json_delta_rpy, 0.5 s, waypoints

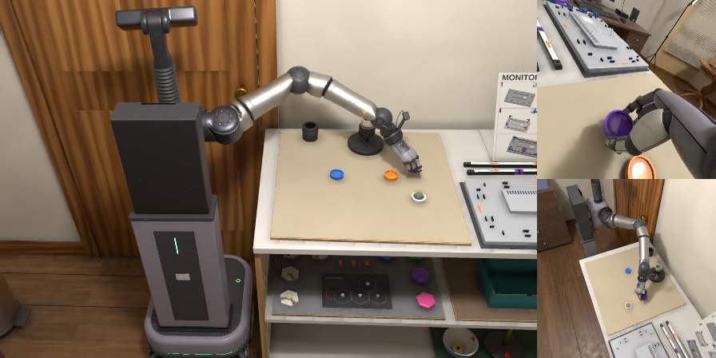R 72 -770 56, 17 -33 -93, -89 -46 0, 26, tips 13 12 104, 14 64 105, 5 37 57, -9 34 51. Base. Camera -1313 -383 1174, 76 5 -64, 4 -100 -3

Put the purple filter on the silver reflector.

{"arm": {"position": {"x": 83.4, "y": 61.9, "z": 90.0}, "rotation": {"roll": -0.1, "pitch": -0.1, "yaw": 14.9}, "grip": 0.14, "thumb": {"thumb_x": 1.8, "thumb_y": 22.5, "thumb_z": -4.1}, "index": {"index_x": 1.8, "index_y": -21.0, "index_z": -5.1}, "middle": {"middle_x": 0.0, "middle_y": 0.0, "middle_z": -3.6}, "ring": {"ring_x": 0.0, "ring_y": 1.0, "ring_z": -3.1}}}
